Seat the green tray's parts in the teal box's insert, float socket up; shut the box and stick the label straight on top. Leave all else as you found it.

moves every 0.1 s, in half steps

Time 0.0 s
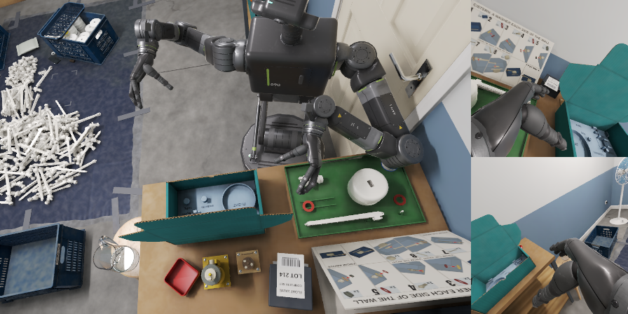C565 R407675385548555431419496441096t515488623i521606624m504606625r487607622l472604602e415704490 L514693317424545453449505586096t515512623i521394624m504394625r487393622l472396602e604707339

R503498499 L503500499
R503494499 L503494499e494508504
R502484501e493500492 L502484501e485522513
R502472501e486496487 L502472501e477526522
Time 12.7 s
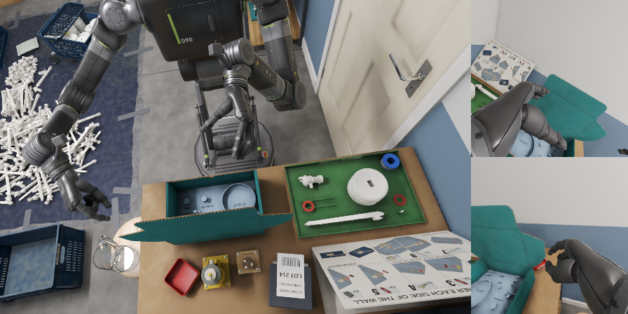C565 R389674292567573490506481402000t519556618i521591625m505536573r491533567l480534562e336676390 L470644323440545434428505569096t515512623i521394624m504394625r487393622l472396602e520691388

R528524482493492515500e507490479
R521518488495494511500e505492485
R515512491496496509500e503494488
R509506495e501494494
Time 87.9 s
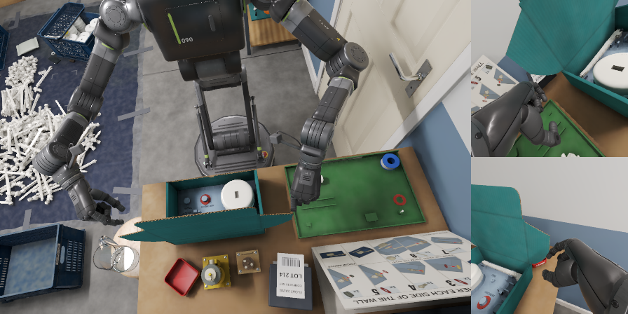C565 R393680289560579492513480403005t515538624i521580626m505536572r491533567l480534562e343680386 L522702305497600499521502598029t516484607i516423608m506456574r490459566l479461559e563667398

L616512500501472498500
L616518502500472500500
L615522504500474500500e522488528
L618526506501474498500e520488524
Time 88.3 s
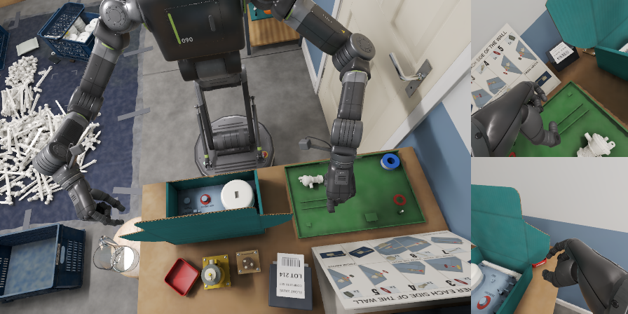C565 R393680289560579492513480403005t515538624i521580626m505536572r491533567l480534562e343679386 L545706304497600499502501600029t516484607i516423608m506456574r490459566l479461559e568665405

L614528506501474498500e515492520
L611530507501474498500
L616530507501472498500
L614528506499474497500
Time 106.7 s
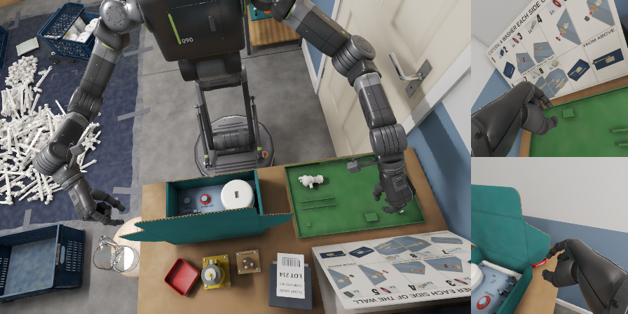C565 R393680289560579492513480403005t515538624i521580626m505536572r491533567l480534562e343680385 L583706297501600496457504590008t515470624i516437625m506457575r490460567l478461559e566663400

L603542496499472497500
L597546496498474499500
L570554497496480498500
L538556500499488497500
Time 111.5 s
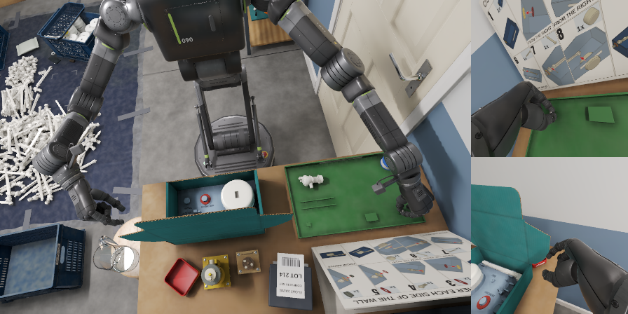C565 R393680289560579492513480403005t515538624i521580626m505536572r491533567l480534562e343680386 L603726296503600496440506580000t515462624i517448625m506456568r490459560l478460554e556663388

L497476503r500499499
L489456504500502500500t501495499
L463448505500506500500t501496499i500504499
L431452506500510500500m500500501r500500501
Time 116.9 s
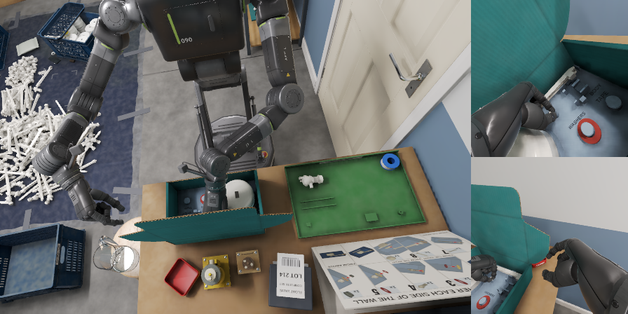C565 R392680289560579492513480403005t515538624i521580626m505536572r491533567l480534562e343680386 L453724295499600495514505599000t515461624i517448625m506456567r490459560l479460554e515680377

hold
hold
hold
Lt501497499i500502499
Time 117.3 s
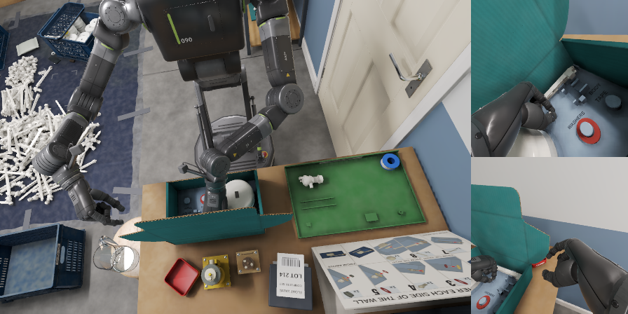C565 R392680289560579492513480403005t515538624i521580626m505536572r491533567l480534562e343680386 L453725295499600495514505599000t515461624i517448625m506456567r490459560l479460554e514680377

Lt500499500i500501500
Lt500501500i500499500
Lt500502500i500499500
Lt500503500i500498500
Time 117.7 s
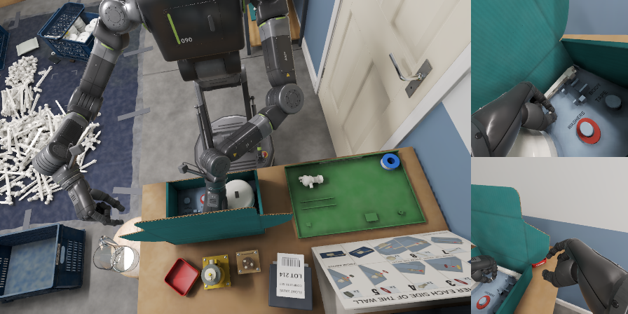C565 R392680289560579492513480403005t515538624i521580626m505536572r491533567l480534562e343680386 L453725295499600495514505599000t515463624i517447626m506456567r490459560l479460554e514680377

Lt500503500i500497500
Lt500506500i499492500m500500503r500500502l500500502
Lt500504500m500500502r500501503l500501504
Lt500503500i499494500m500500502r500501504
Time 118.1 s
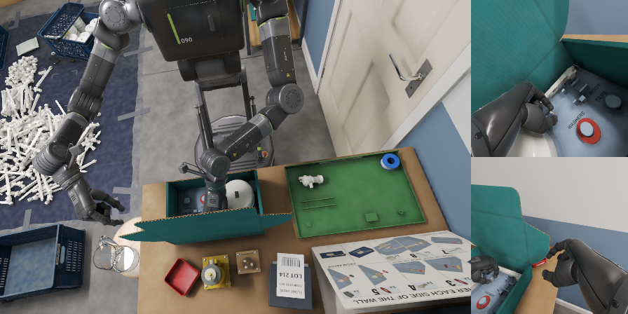C565 R392680289560579492513480403005t515538624i521580626m505536572r491533567l480534562e343680386 L453725295499600495514505599005t515468624i516440626m506456570r490459563l479461557e514680377

Lm500500502r500501503
Lr500500502l500500502
Lm500500502r500500502
Lm500500502
Lm500500502
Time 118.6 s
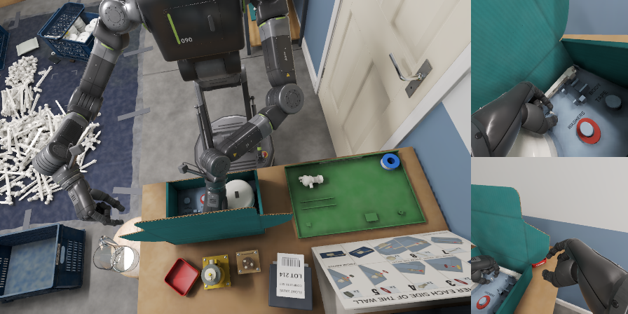C565 R392680289560579492513480403005t515538624i521580626m505536572r491533567l480534562e343680386 L453725295499600495514505599006t515468624i516438626m506456572r490460566l478461559e514680377

L501492503m500500502
L501480503
L502466501
L502458501
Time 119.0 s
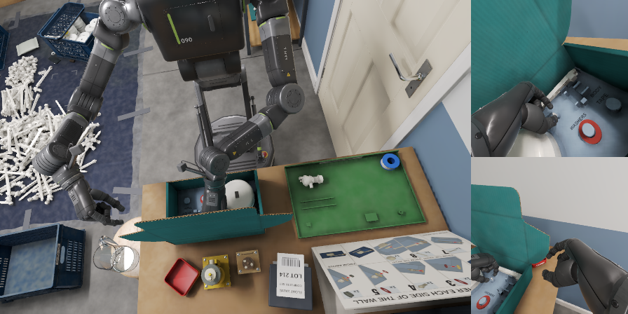C565 R392680289560579492513480403005t515538624i521580626m505536572r491533567l480534562e343680386 L453721295499600494514506599006t515468624i516438626m506456574r490460566l478461560e515679377

L503464503
L503480503
hold
hold
hold
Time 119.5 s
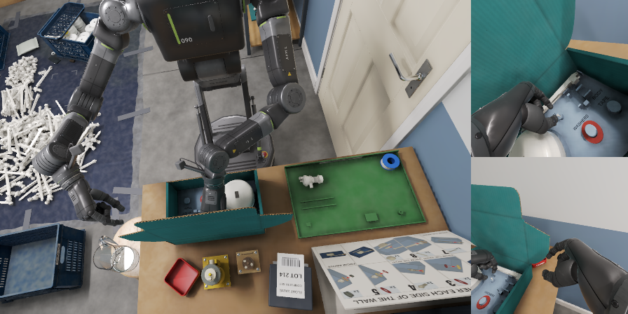C565 R392680289560579492513480403005t515538624i521580626m505536572r491533567l480534562e343680386 L453717295499600495514505599006t515468624i516438626m506456574r490460566l478461560e515678376

L503454503t500505500i499495500e508478486
L510416507t500511500i499489500
L533410515500498500500
L557442528503496499500i500493500
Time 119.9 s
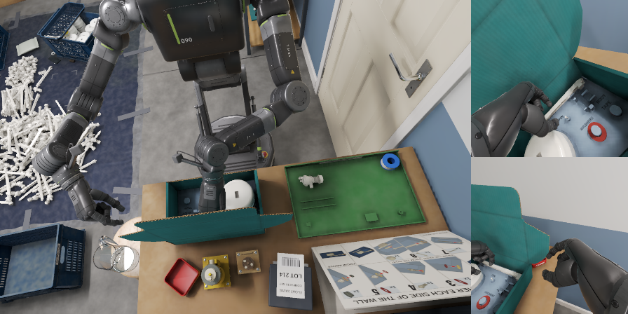C565 R392680289560579492513480403005t515538624i521580626m505536572r491533567l480534562e343680386 L455705297499600494514506599019t515477624i515429626m506456574r490460566l478461560e519674374

L583472540505492498500t500503500
L599488548505492498500
L606498551503490497500
L608498552503490497500e586502548
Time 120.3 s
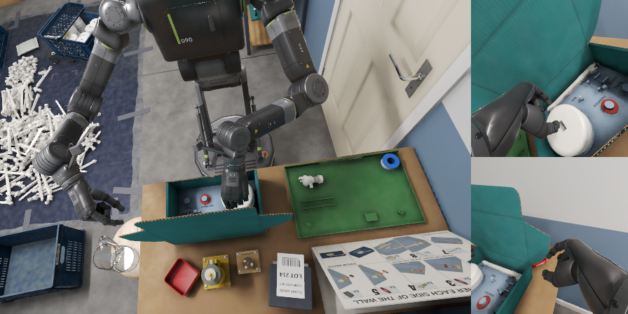C565 R393680289560579492514480403005t515538624i521580626m505536572r491533567l480534562e343680386 L473702305501600496508503600023t515480624i515427626m506456574r490460566l478461560e534675380

L604500552505492498500e582498551
L606500551505492498500e582494555
L605502550505490498500
L608502547503490497500
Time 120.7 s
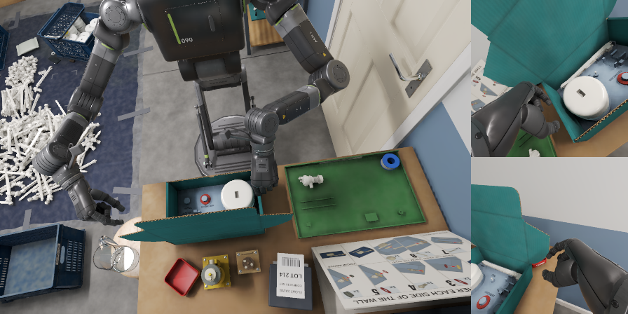C565 R392680289560579492513480403005t515538624i521580626m505536572r491533567l480534562e343680386 L495702315502600499502501600023t515480624i515427626m506456574r490460566l478461560e551674391

L606506542503492497500
L609514537503492497500
L610520528503490497500
L608524523503490497500
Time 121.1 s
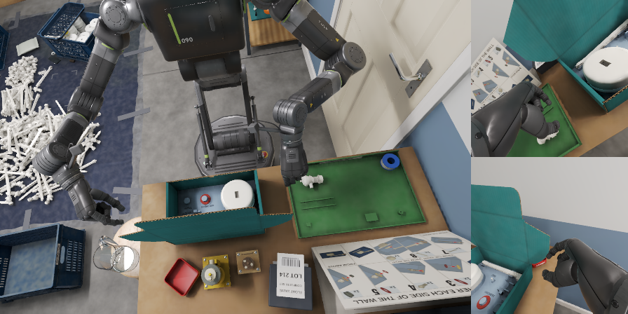C565 R393680289560579492513480403005t515538624i521580626m505536572r491533567l480534562e343680385 L516705322504600502495499600023t515480624i515427626m506456574r490460566l478461560e564672405

L608530519503492497500e546472558
L603534514503492499500
L576546511503494499500
L542552508
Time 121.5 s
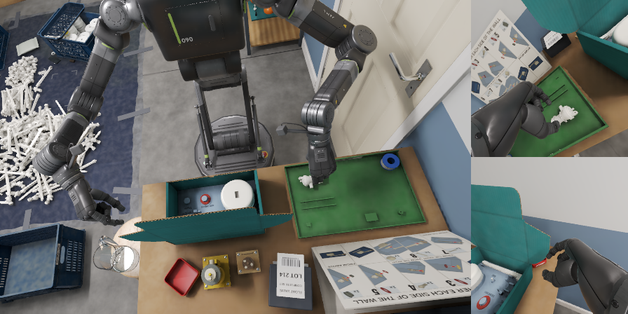C565 R393680289560579492514480403005t515538624i521580626m505536572r491533567l480534562e343679385 L536712325505600504490496599023t515480624i515427626m506456574r490460566l478461560e572667415

L515538505501498498500
L505516502
hold
hold
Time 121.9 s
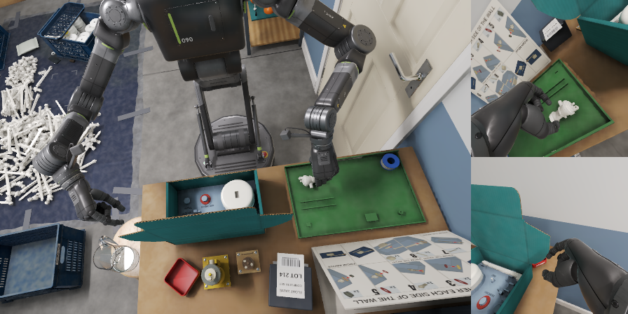C565 R393680289560579492513480403005t515538624i521580626m505536572r491533567l480534562e343679385 L538718325506600505489496599023t515480624i515427626m506456574r490460566l478461560e572669417

hold
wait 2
L496496500
hold
hold
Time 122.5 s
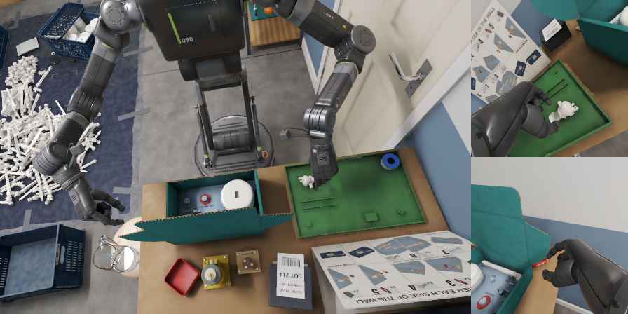C565 R393680289560579492513480403005t515538624i521580626m505536572r491533567l480534562e343679385 L538717325506600505489496599023t515480624i515427626m506456574r490460566l478461560e571669416

hold
L501512503
L501526503498498499500
L498532504
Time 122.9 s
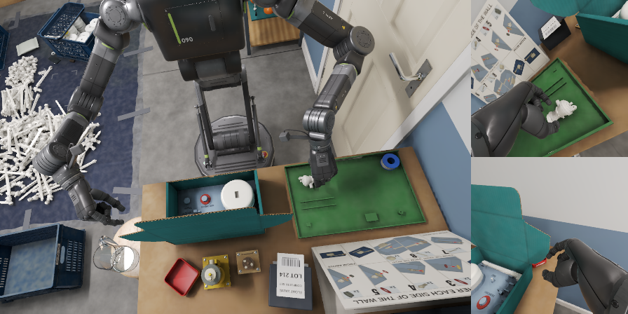C565 R393680289560579492513480403005t515538624i521580626m505536572r491533567l480534562e343679385 L538721325506600504488497599023t515480624i515427626m506456574r490460566l478461560e571670417

L499528502
L499524502
L499522502
L499514502
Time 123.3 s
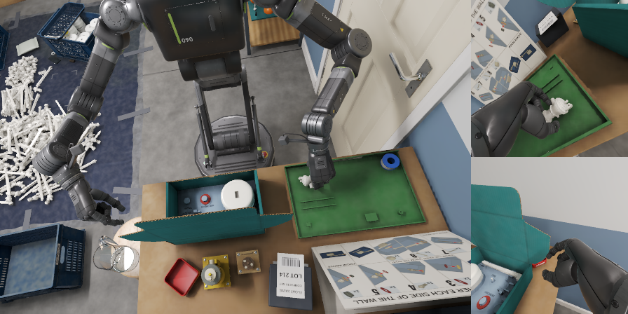C565 R393680289560579492513480403005t515538624i521580626m505536572r491533567l480534562e343679385 L538726325506600504488497599023t515480624i515427626m506456574r490460566l478461560e570672417

hold
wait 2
Lt500494500i500506500
hold
Lt500494500i500506500
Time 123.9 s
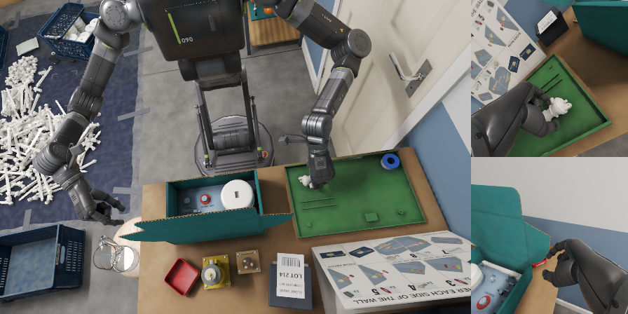C565 R393680289560579492513480403005t515538624i521580626m505536572r491533567l480534562e343679385 L538726325506600504488497599017t515476625i515431626m506456574r490460566l478461560e570672417

Lt500495500i500506500
Lt500495500i500506500
Lt500496500i500506500
Lt500496500i501507500
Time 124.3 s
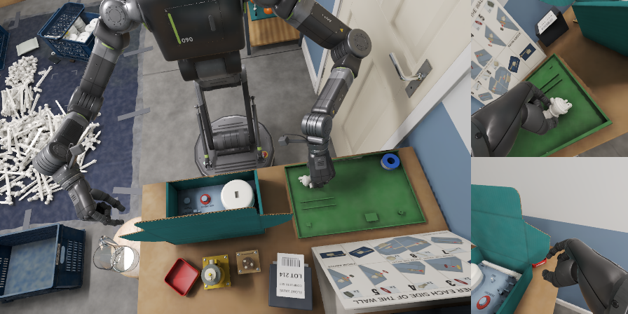C565 R393680289560579492513480403005t515538624i521580626m505536572r491533567l480534562e343679385 L538726325506600504488497599009t515470625i515437626m506456574r490460566l478461560e570672417

Lt500495500i500502500
Lt500495499i501506498
Lt501490497i502511496m500500497r500500497l501500498
Lt502486495i503516494
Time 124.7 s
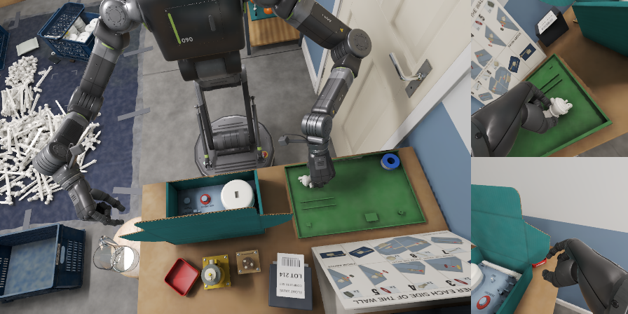C565 R393680289560579492513480403005t515538624i521580626m505536572r491533567l480534562e343679385 L538726325506600504488497599007t515469625i516439626m506456574r490460566l478461559e570672417

Lt501485495m500500497r500500497l501499497
Lt501484495i502515495m500500497r500500497l501500497
Lm500500497r500500497
Lm500500497r500500497l500500498
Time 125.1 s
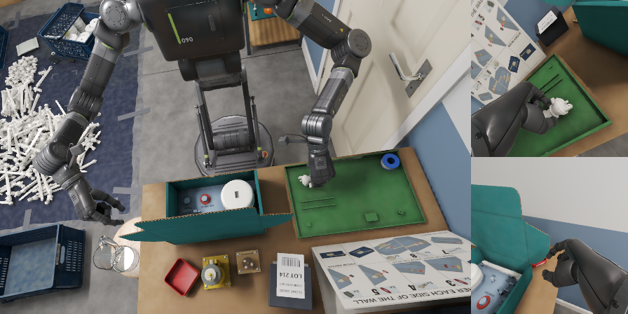C565 R393680289560579492513480403005t515538624i521580626m505536572r491533567l480534562e343679385 L538726325506600504488497599006t515469624i516439626m506456569r490460561l479461556e570672417

Lm500500497r500500497l500500498
hold
Lt502485496m500500497r500499497l500499498
hold
Lm500500497l500499498
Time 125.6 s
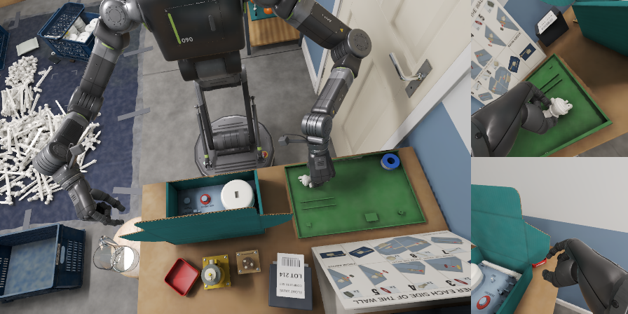C565 R393680289560579492513480403005t515538624i521580626m505536572r491533567l480534562e343679385 L538726325506600504488497599006t515469624i516439626m507456565r490459557l478459552e570672417

hold
L501494503m500499498r500499499l500499499
L499478502501504498500
L499464502501512498500
L498466499500530500500r499498499
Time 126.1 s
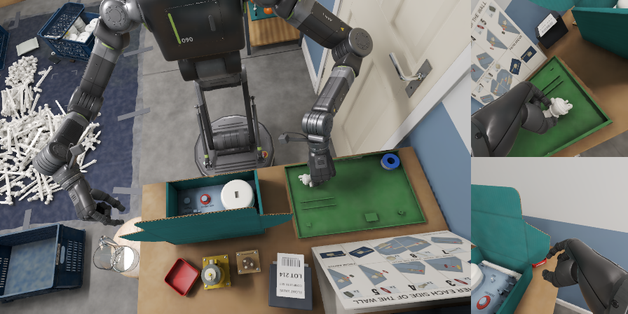C565 R393680289560579492513480403005t515538624i521580626m505536572r491533567l480534562e343679385 L538723325507600504491496600006t515469624i516439626m507455563r490458556l478459551e570671417

L497478501500550500500
L497486501500562500500
L497490501499564502500
L498490499499566502500
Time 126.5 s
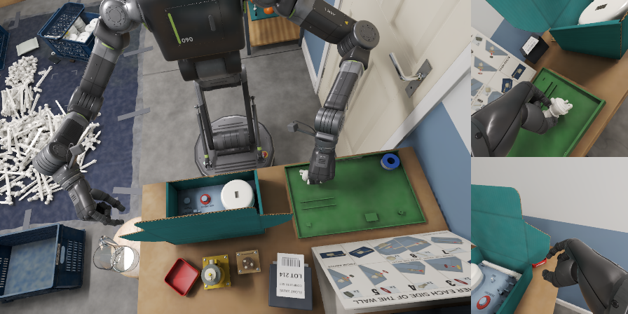C565 R393680289560579492513480403005t515538624i521580626m505536572r491533567l480534562e343679385 L537720325508600501530496595006t515469624i516439626m507455563r490457556l478458551e574665418

L496492498499566502500
L496490498500566500500
L496492500500566500500t503485495
L496494500500566500500
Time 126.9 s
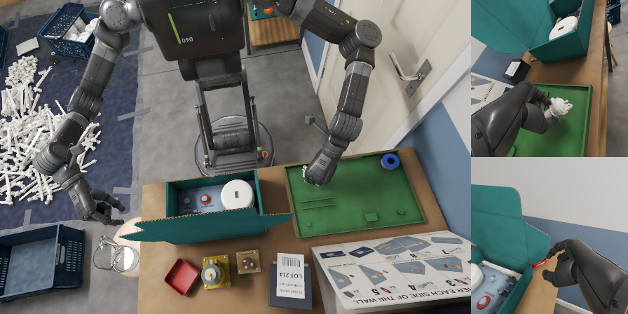C565 R393680289560579492513480403005t515538624i521580626m505536572r491533567l480534562e343679385 L537719324508600498569496572006t515469624i516439626m507455563r490457556l478458551e573663415

L496498500499566502500
L496500500500566500500
L496502498498566499500
L496502498498566499500
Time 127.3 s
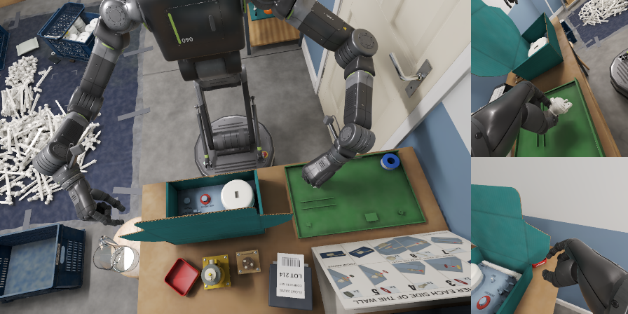C565 R393680289560579492513480403005t515538624i521580626m505536572r491533567l480534562e343679385 L536719323505600494594497534006t516468624i516439626m507455563r490457556l478458551e569665407

L497504501500566500500
L498506499500566500500
L496508498500564500500
L496506498501564498500
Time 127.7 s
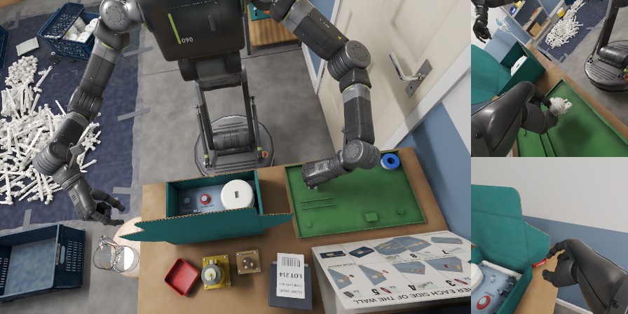C565 R393680289560579492513480403005t515538624i521580626m505536572r491533567l480534562e343679386 L535721323502600492599497490006t516468624i516439626m507455563r490457556l478458551e562665396

L498506499501562498500
L497510501501550498500
L497516501500534500500t501487497i502513496
L499520502500518500500t501489497i502512496
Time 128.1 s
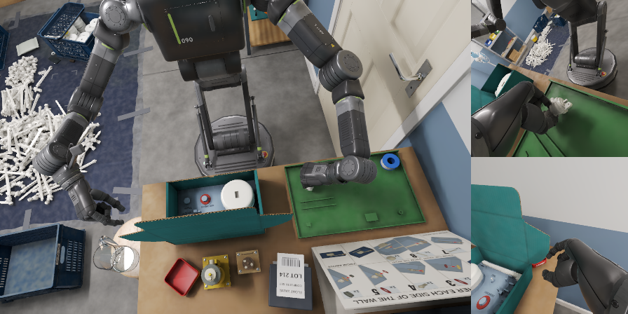C565 R393680289560579492513480403005t515538624i521580626m505536572r491533567l480534562e343680386 L534723322499600492590497456006t516468624i516439626m507455563r490457556l478458551e554664387

L501522503t500491498i501510497
L501514503499502497500
L501506503
Lt501490497
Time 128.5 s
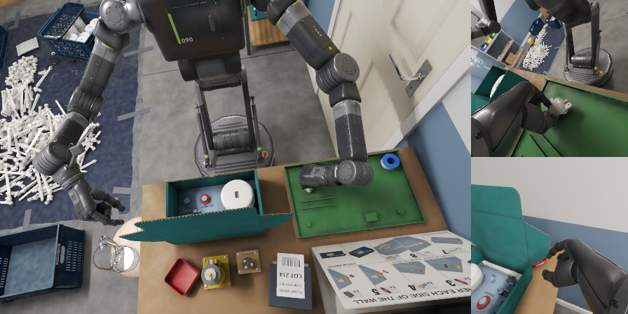C565 R393680289560579492513480403005t515538624i521580626m505536572r491533567l480534562e343680386 L534726322500600492588496453007t515469625i515439626m507455563r490457556l478458551e553665386

hold
hold
Lt501495499i501505499
Lt500500501i500501500
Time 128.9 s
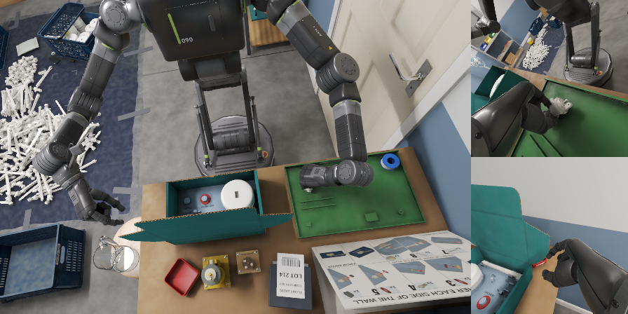C565 R393680289560579492513480403005t515538624i521580626m505536572r491533567l480534562e343679386 L535726322500600492588496453007t516469624i515439626m507455563r490457556l478458551e553665386

Lt500501500i500499500
Lt500502500i500499500
Lt500502499i500498499
Lt500503500i500497500
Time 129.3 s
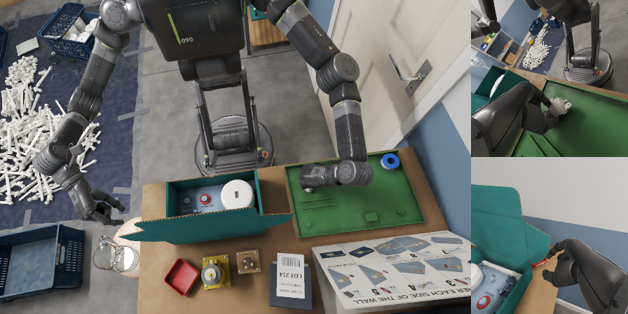C565 R393680289560579492513480403005t515538624i521580626m505536572r491533567l480534562e343679386 L535726322500600492588496453010t515471625i515437626m507455563r490457556l478458551e553665386

Lt500507500i500491500m500502503r500502504l500501502
Lt500512500i500487500m500501504r500501503l501502505
Lt500515500i500485500m500501508r500502507l500501504
Lt500510500m500501507
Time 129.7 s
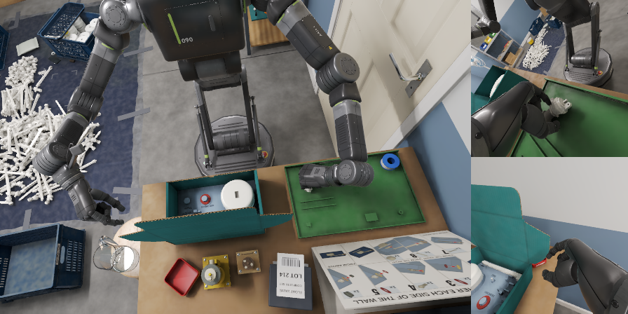C565 R393680289560579492513480403005t515538624i521580626m505536572r491533567l480534562e343679386 L535726322500600492588496453027t515482625i515425626m507456567r490459560l478460555e553665386

Lm500500506r500500504l500500502
Lm499500504r500500502
Lr500500502
Ll501500502
Lr500500502
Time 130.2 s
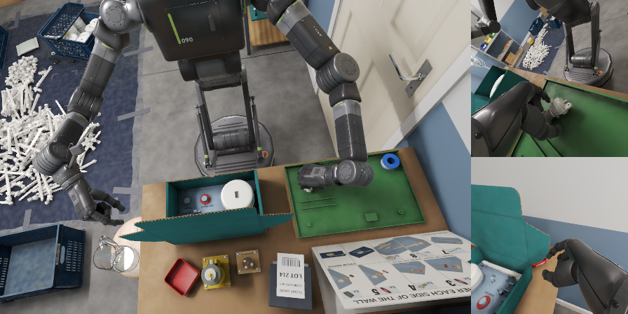C565 R393680289560579492513480403005t515538624i521580626m505536572r491533567l480534562e343680386 L535726322500600492588496453034t515488625i515419626m506457574r490459565l479460558e553665386

hold
L499484502l500500501e507490499
L499462502500498500500l500501501e514482502
L502448501501488503500
L500454504503474503500
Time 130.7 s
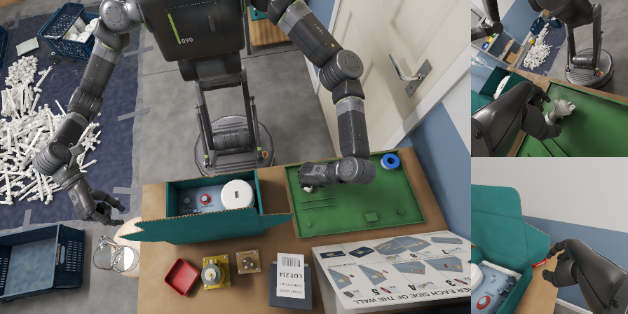C565 R393680289560579492514480403005t515538624i521580626m505536572r491533567l480534562e343679386 L534720322500600492589497455034t515488625i515419626m506457574r490459566l478461559e555662387

L501470507503460503500
L501484507503446503500
L503492508503438503500
L501494507503434503500
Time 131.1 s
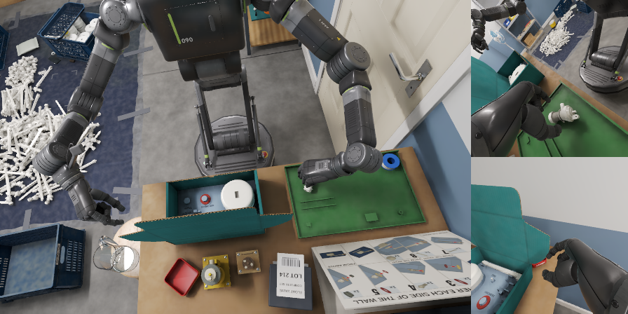C565 R393680289560579492514480403005t515538624i521580626m505536572r491533567l480534562e343680386 L535716323500600495599499488034t515488625i515419626m506457574r490459566l478461559e562664395

L501494507502436505500
L501492507502434505500e538498557
L500492509502434505500
L498492508503434503500
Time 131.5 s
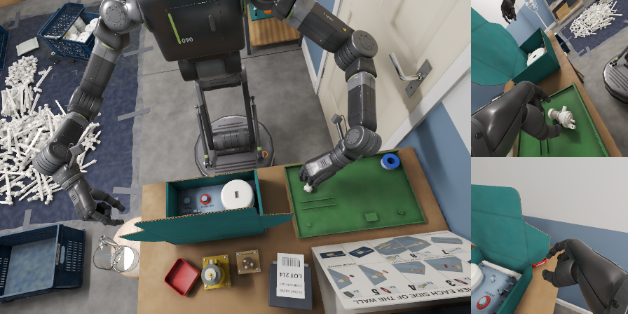C565 R393680289560579492514480403005t515538624i521580626m505536572r491533567l480534562e343680386 L535715324500600497594502534034t515488625i515419626m506457574r490459566l478461559e570664407

L498494508503436503500
L499494506502434505500
L501494507502434505500
L501494507500434504500
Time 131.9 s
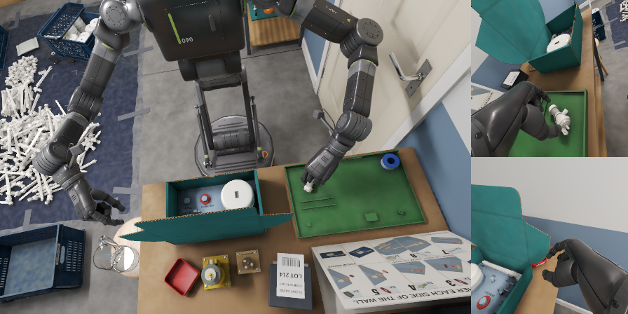C565 R393680289560579492514480403005t515538624i521580626m505536572r491533567l480534562e343680385 L535715326498600498570503572034t515488625i515419626m506457574r490459566l478461559e575662416

L499496506500436504500
L499498506500434504500
L500500504498434504500
L500500504498434504500
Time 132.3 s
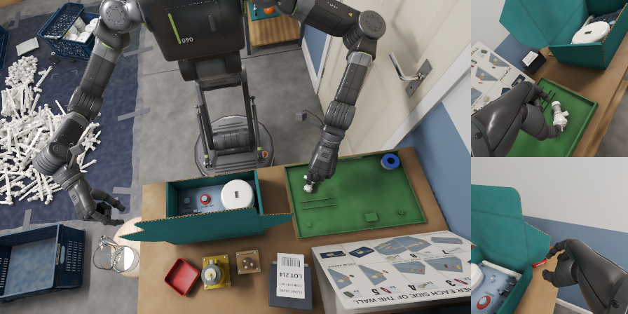C565 R393680289560579492514480403005t515538624i521580626m505536572r491533567l480534562e343680385 L535715326497600497531504595034t515488625i515419626m506457574r490459566l478461559e577661422

L499500502497434503500
L499502502497434503500
L499504502497434503500
L499502502497434503500
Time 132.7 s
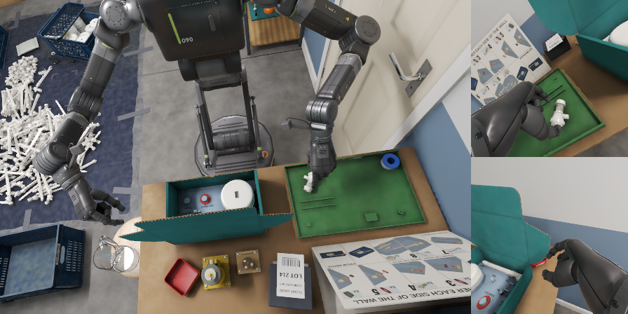C565 R393680289560579492514480403005t515538624i521580626m505536572r491533567l480534562e343680385 L535715327497600493486507599034t515488625i515419626m506457574r490459566l478461559e574667422

L499502502497434503500
L499504502497434503500
L499504502497434503500e460544466
L499504502497434503500
